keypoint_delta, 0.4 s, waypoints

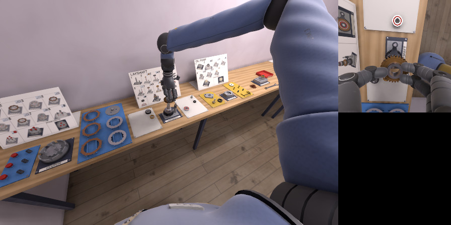R -4 504 642, 2 100 -2, 44 -3 -90, 27, tips 0 -27 158, 15 24 161, -15 23 160. Camera 1479, 0 71 71, 100 0 0

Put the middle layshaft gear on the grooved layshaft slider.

R498530500506499486493500512t500516492i500484492m500485492
